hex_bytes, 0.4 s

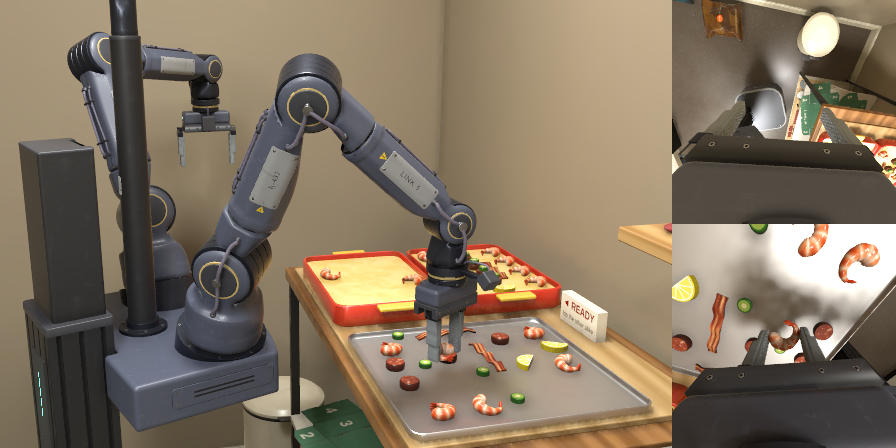R 183 532 1208, 0 100 0, -71 0 -70, 45. L -318 336 1908, 0 100 0, 95 0 31, 110. Base. Camera 601, 0 25 97, 100 0 0

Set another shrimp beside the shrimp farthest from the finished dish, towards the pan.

3A866770180081B4649CA805800802800800800000800800800
